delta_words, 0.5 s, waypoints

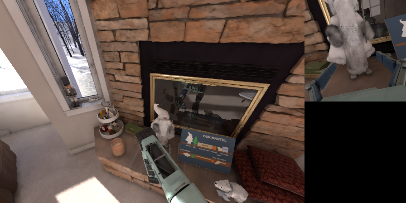R 79 788 586, 23 8 97, 97 -2 -23, 138. Base. Head 0 31. Camera 946, 0 51 86, 100 0 0

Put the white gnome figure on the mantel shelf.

R left 4 down 20 near 3 tipnear 1 B500500500
